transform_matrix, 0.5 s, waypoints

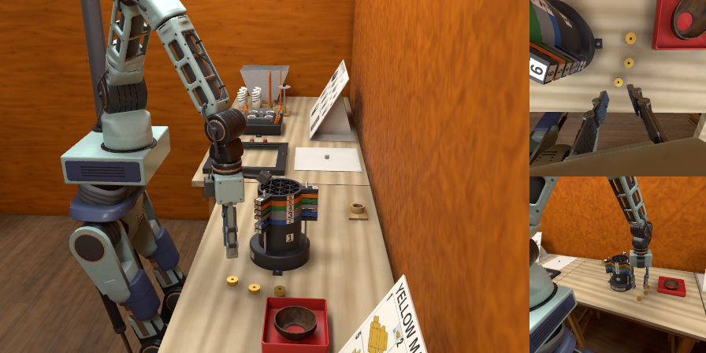R 344 -288 113, 0 1 -100, 26 -97 0, 44. Base. Camera 505 -1315 718, -7 92 -39, 100 7 -1
matrix: 0.966 0.257 0.002 0.344 0.257 -0.966 0.005 -0.288 0.003 -0.005 -1.000 0.113; gripper: 0.044
base: 0.000 0.000 0.000

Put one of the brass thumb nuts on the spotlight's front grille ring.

matrix: 0.956 0.295 0.004 0.346 0.295 -0.956 0.003 -0.289 0.005 -0.002 -1.000 0.028
